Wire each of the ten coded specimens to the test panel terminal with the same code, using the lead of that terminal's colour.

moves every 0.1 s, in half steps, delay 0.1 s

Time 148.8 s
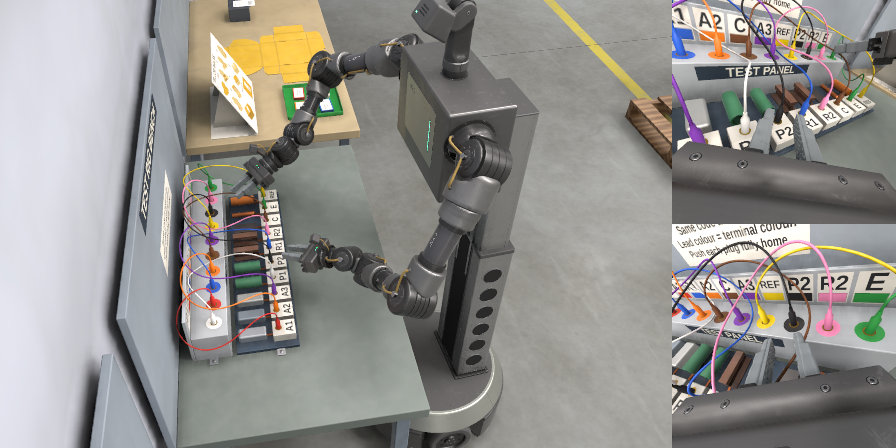C543 R413829649424543452447500585026e488760727 L457839591414528542544500590026e542800507

R630494522e555502546 L584458431
R630500522 L580472420
R626504524498500501534 L572486414501500502534
R624510525 L561496407e556458421
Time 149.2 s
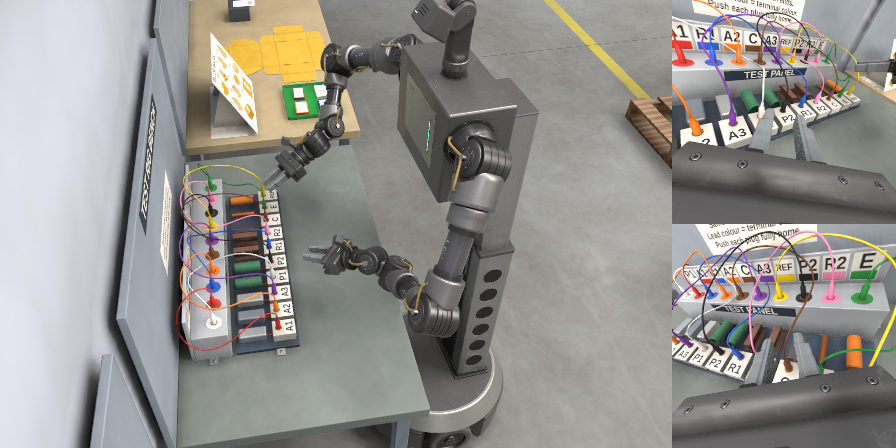C543 R439827653424543452446500584026e499760737 L473830578414528543544500590026e554796490

R611512526 L547502413
R595512524 L531504419
R570510518 L521504439
R550510514 L513502454
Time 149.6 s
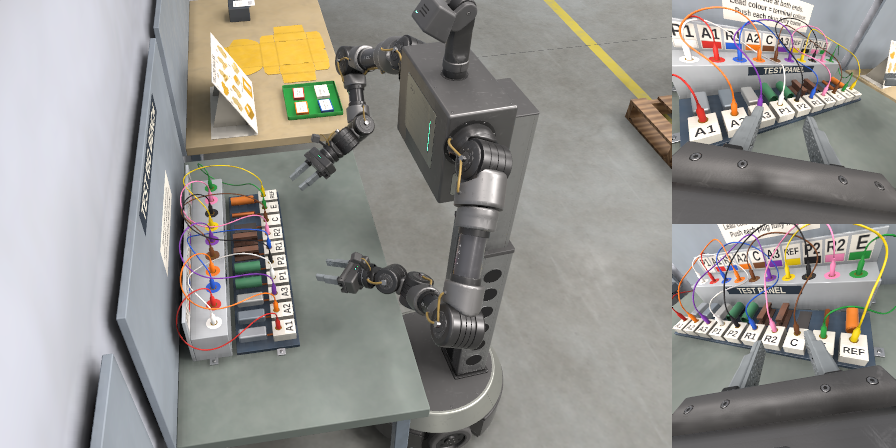C543 R462829658424543451446500584059e510763742 L484830560414527543544500590060e564788476

R531506509 L506502473
hold
hold
hold
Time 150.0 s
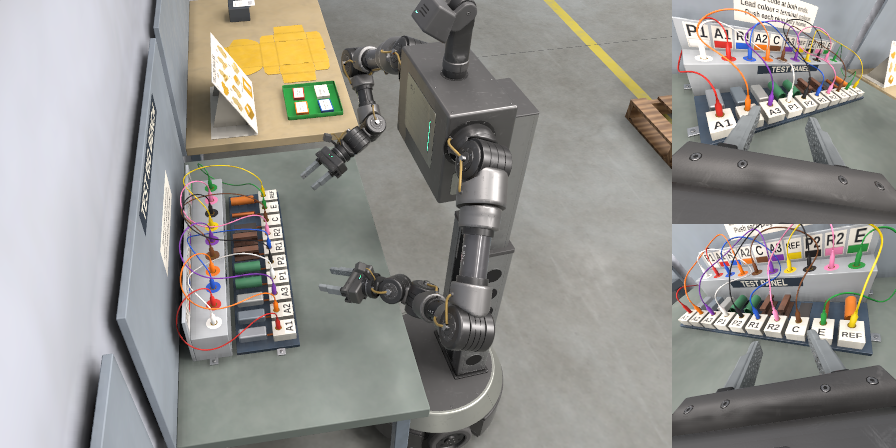C543 R470830661424543451446500584060e514765743 L486830553414527543544500590060e567784472

hold
hold
R500502498
hold
hold
